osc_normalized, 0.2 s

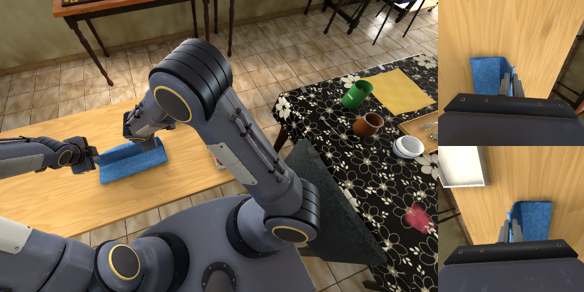R 480 101 87, 40 5 -91, -91 -3 -41, 6. L 470 302 87, 41 -1 -91, 91 4 41, 6. Base. Camera 34 -19 726, 45 -16 -88, -33 -94 0

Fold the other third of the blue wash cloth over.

[-0.066, 0.001, -0.010, -0.004, -0.069, 0.000, 0.86, -0.069, -0.018, -0.025, -0.018, -0.048, -0.013, 0.86, 0.000, 0.000, 0.000]
